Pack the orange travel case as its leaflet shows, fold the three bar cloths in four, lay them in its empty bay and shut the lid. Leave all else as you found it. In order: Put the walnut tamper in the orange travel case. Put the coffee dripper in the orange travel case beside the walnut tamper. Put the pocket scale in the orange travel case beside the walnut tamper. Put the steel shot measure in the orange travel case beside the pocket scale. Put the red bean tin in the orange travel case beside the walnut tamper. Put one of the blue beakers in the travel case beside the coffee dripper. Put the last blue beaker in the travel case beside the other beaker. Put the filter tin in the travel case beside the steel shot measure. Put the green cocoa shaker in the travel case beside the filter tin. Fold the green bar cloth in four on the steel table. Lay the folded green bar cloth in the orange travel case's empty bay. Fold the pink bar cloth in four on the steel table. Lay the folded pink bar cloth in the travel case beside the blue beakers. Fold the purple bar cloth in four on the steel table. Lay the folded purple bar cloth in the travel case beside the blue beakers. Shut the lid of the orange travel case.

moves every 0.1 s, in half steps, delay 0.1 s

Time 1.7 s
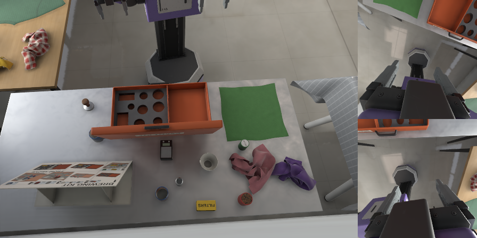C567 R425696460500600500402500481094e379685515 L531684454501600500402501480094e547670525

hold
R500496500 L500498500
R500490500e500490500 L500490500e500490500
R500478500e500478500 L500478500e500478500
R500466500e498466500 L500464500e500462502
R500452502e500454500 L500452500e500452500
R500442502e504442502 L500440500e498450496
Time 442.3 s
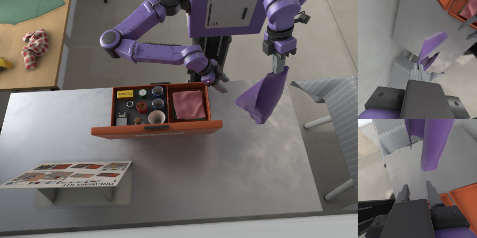C567 R545722382566573485479500402045e430693417 L576666362525593472472534589003e624614434

hold
hold
hold
hold
hold
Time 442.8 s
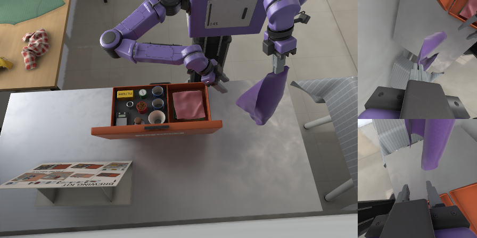C567 R545722382566573485479500402045e430693417 L576666362525593472472534590003e624614434

hold
hold
hold
hold
hold
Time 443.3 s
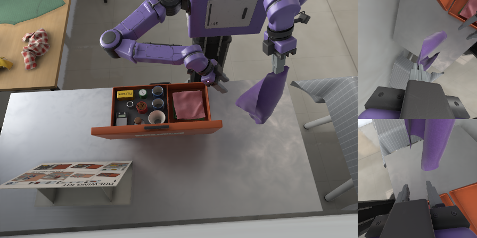C567 R545722382566573485479500402045e430693417 L576666362525593472472534590003e624614434

hold
hold
hold
hold
hold
hold
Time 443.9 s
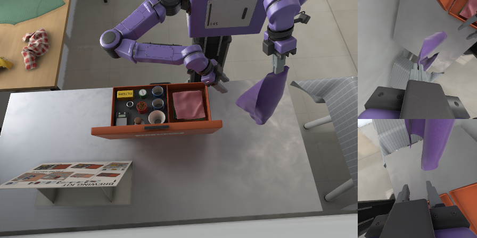C567 R545722382566573485479500402045e430693417 L576666362525593472472534590003e624614434

hold
hold
hold
hold
hold
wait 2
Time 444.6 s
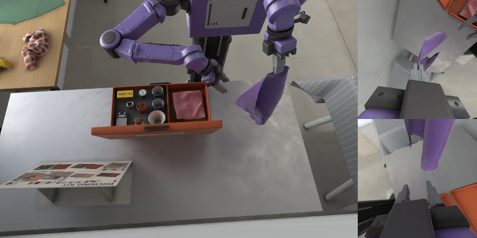C567 R545722382566573485479500402045e430693417 L576666362525593472472534590003e624614434

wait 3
R508496501500504498500
R516492503500508498503
R528484504500512498500
R538480507498518498500
R550474508498524498500
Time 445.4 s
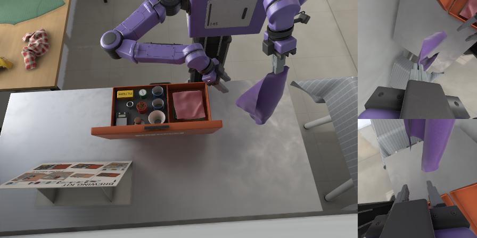C567 R547721383566573483475500403048e432693414 L576666362525593472472534590003e624614434

R557470510498528496500e550504448
R564466509498530496500
R565466511498532496500
R566470507498532496500
R564478503498532496500
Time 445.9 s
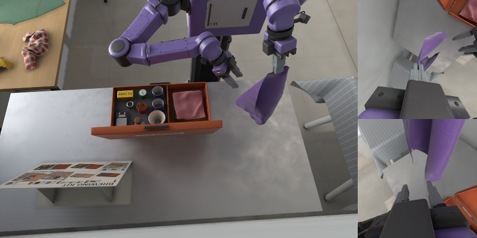C567 R559715385563571469456500410048e444692402 L576666362525593472472535590003e624614434

R563488495498530496500e584498446
R559498488498530496500e584502454
R551508484500526498500e573506463
R542514481500522498500e560508475
R531516482500516500500
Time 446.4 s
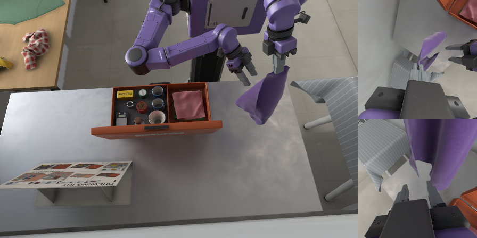C567 R572713383557570456438500421048e460692393 L576666362525593472472534590003e624614434

R523514486500510500500
R515510491
hold
hold
hold
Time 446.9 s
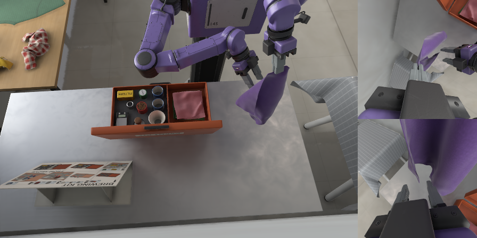C567 R576716381554570453434500425048e465693392 L576666362525593472472534590003e624614434

hold
R502502498
R504506496
R509510493
R511514491
R515518487
R517522485
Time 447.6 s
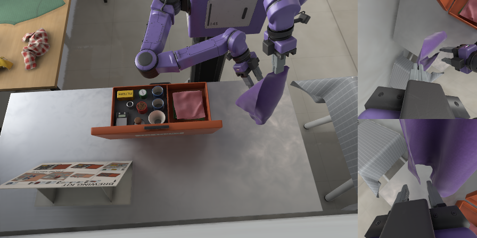C567 R577717380554570453434500425048e466694392 L576666362525593472472534590003e624614434

R519524483
R519524485
R517522485
R515518487
R513514489
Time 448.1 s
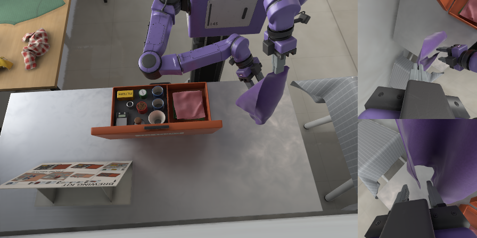C567 R581722376554570453434500425048e469696391 L576666362525593472472534590003e624614434

R509510493
hold
R502504498
hold
hold
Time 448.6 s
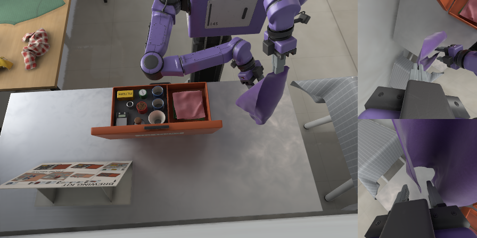C567 R582724375554570453434500425048e470697391 L576666362525593472472534590003e624614434

hold
R500500502500502500492
hold
R500498502500500500492
R500498500500500500492
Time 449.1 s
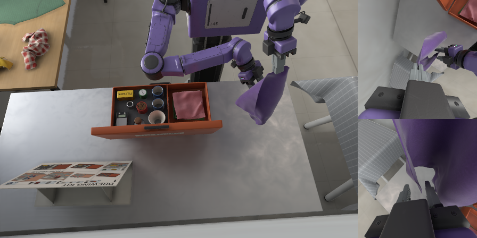C567 R582724375554570452433500425037e470697391 L576666362525593472472534590003e624614434

R500498500500500500492
R500500500500500500492
R500500500500500500492
R500500500500500500492
R500500500500500500492e500508502
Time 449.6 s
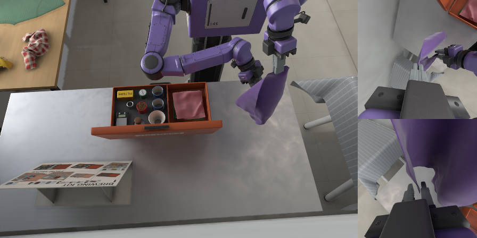C567 R582724375554570452433500425017e470697391 L576666362525593472472534590003e624614434

R500500500500500500493
R500500500500500500494
R500500500500500500496
hold
R500500500500500500497
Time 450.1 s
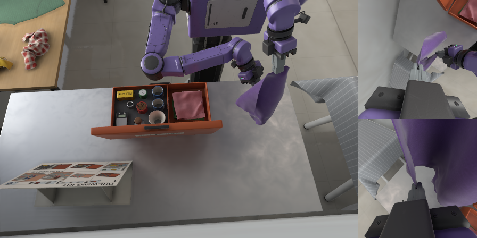C567 R582724375554570453433500425002e470698391 L576666362525593472472534590003e624614434

hold
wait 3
R498498504 L500502500500496502500
R494494506502502502500 L500504498502492504500
R489492511506504504500 L500508494502486506500
R485488513510506507500 L501510490501480508500
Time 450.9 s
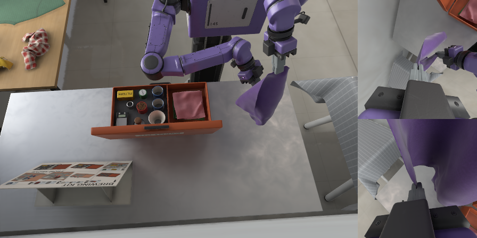C567 R581723376553571453433500426002e470697391 L576667362525593474468534589003e624614434

R481484517511508509500 L499514488501474510500
R477482518513510511500 L499516486501470512500
R472480522513512513500 L499518484499466514500
R472480522515512513500 L499518484499464516500
R472478524515512513500e509466493 L499518484501464516500
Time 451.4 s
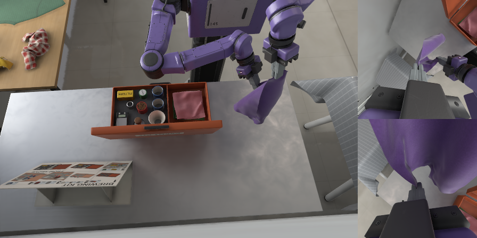C567 R576720380544578456428501431002e471690390 L576670359522595479447530580003e621614432

R472480524515512513500 L499516484501464516500e495508486
R472480524515512513500 L501518484501466514500
R472480522515512513500 L499518482501466514500
R472478522515512513500 L499518482501466514500
R472478522515512513500 L499518482501464514500
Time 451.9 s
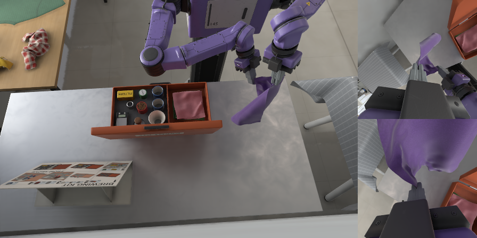C567 R571716384533586461422502437002e472683388 L576674355516597484427523564003e620616430

R472478520515512513500 L499516484501464514500
R475478518515510515500 L499518484501464516500
R475478516513510515500 L499518482501466516500
R477478512513510515500e508458501 L497520482503466516500
R479478508513512515500e508462501 L497522482505466514500
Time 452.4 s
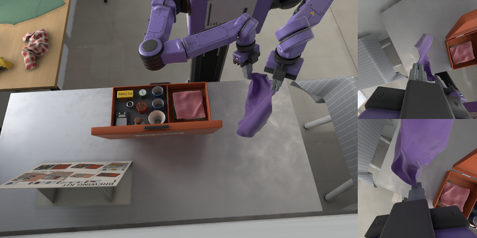C567 R565711388521592468418499443002e472673388 L576677352509599488411514544003e619617427

R479478506513512515500 L495524484505466514500
R479478506513510517500 L495526482507466515500
R478478504513510517500 L495526482509466515500
R480478504513510517500 L495528482511466515500
R480478504513510515500 L495528482511466515500
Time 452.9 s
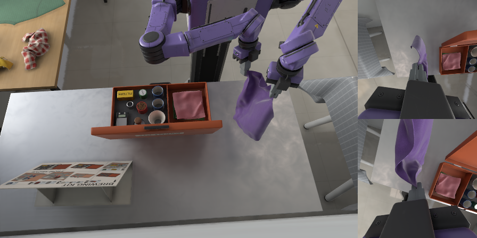C567 R561707389508596475414494449002e474664389 L575683348501600494402503521003e617620423

R480478504513510515500 L495528482511466515500
R480478504513510515500 L495528482511466515500e504524472
R478476504511510517500 L493528481511466517500
R479476506511510517500 L493528481511466517500
R479476506511512517500 L495528482511466517500
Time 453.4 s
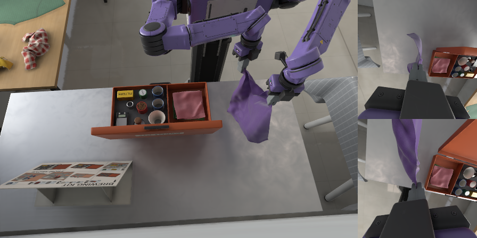C567 R557702390496598483412488455002e476656391 L574688344491600501400491497003e617624418

R479476506513512517500e511464511 L495528482511466515500
R480476504513512517500 L494528479511468515500
R480476504513510515500 L494528479511468515500
R482478505511508513500 L493524481509470515500
R484480505509508513500 L495522486507474513500
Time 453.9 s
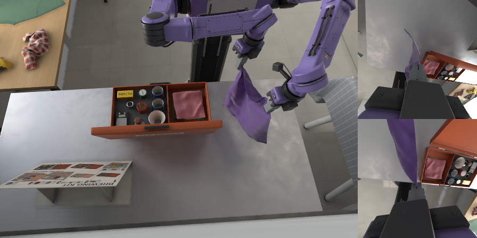C567 R552697391484598492410482460002e478648394 L573694340480598505405482473003e618629413

R488484505507506511500 L497516488505480508500
R492488503505506508500 L497512492506486506500
R494494502 L498506494504490504500
hold
hold
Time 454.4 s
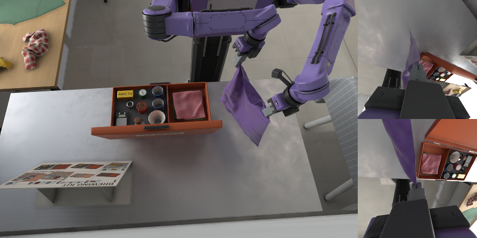C567 R551695391478598496410479463002e479645395 L573697338474596506410478463003e618630411

hold
L500500502
hold
hold
hold
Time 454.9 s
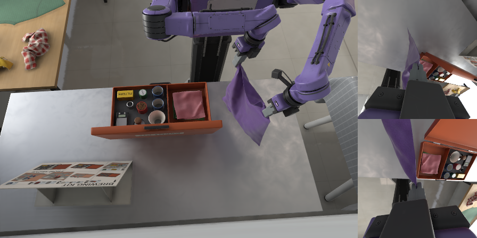C567 R551695391478598497410479463002e479645395 L573697338474596506410478463003e619630412

hold
hold
hold
hold
hold
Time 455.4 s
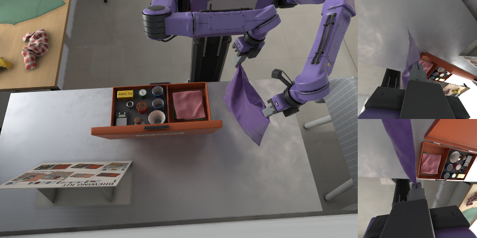C567 R551695391478598497410479463002e479645395 L573697338474596506410478463003e619630412

hold
hold
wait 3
L500500500
R500502500 L500504500
R500506502 L500508500
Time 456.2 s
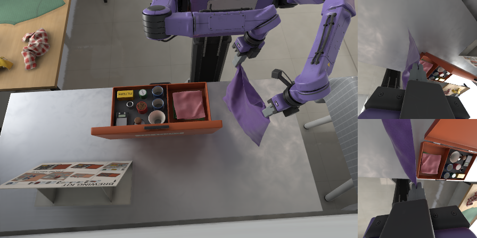C567 R551695391478598497410479463002e479645395 L573697338474596506410478463003e619630412

R498510502502500500500 L500514498
R498516502 L500520498
R498520502504500502500 L500528496
R498524504504502502500e501520490 L498534496
R498526504504502502500e501520490 L500536494
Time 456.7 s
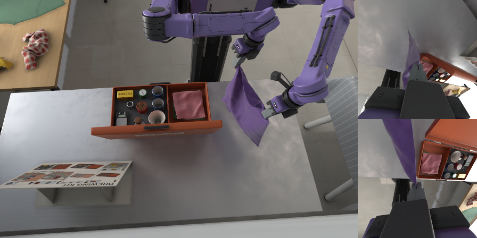C567 R550698392478597498410479462002e479646394 L573700338474596506410478463003e618632410

R498526504504502502500 L500536494
R496526504 L500538494
R496526506504500502500 L498538496
R496524506504500500500 L500534496
R498522504504500500500 L500528498
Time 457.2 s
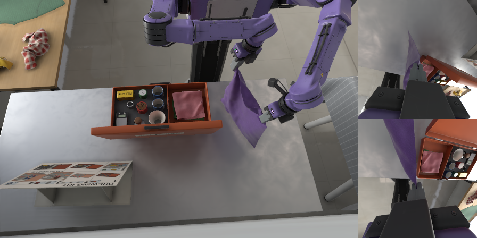C567 R550703392476597501410478463002e479650393 L573708337474596506410478463003e618634408

R498516502 L500522498
R498512502 L500516498
R500506502502502502500
hold
R500500500
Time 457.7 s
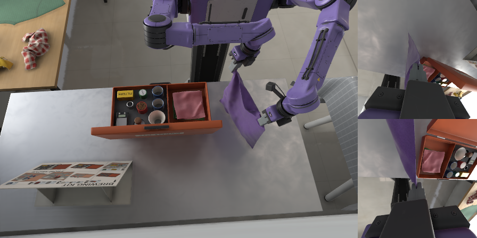C567 R549706393476597503410479463002e479651392 L573712336474596506410478463003e618636407

R500500500500500500500
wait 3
L500500500
R500500502 L500500498
R498500504
L500500496
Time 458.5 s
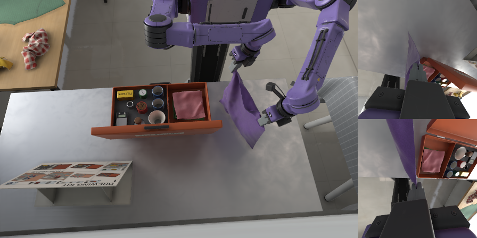C567 R549706393476597503410478463002e479651392 L573712336474596506410478463003e618636407

R498500504 L500500496
R498498504 L500500496
R500498506 L502502496
R500500506
R500500506 L502500496
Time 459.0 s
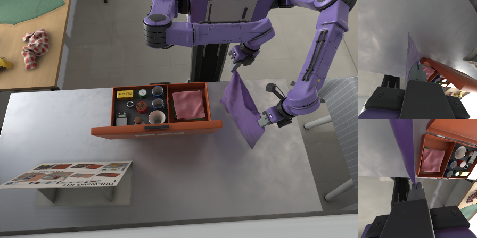C567 R549706394476597503410478463002e478651392 L573712335474596506410478463003e618637407

R498500504e498506498
L500500496
R498500502 L500500498
hold
hold
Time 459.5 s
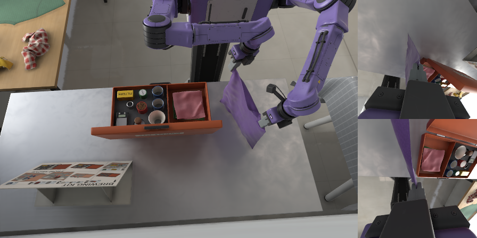C567 R548706394476597503410478463002e478651392 L573713334474596506410478463003e618637406

hold
hold
hold
hold
hold
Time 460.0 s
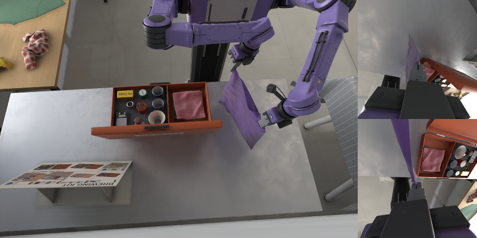C567 R549706394476597503410478463002e478651392 L573712335474596506410478463003e618637406

hold
hold
hold
R504504502 L504504502
R508510505 L508510503
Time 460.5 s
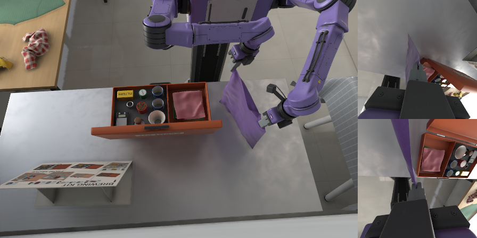C567 R549707394476597503410478463002e478651392 L573713335474596506410478463003e618637406

R517516507500500498500 L518516505500500498500
R525520510 L525522508
R533526515500500496500 L533526513502500496500
R541530517502500496500e531526488 L541530515502500496500
R545532519502500494500e533534486 L547532518502500494500
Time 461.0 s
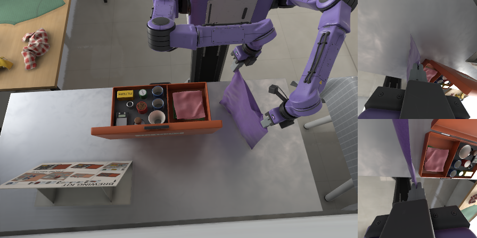C567 R554711397477597503409480463002e482654391 L578717336476597507410480462003e620637407

R549532520503500492500 L549532520502500494500
R549532520503500492500 L549534520503500492500
R549534520503500492500 L549534520503500492500e526502504
R547536520503500492500 L545536519503500492500e524504504
R545538517 L545538517502500494500e522506502
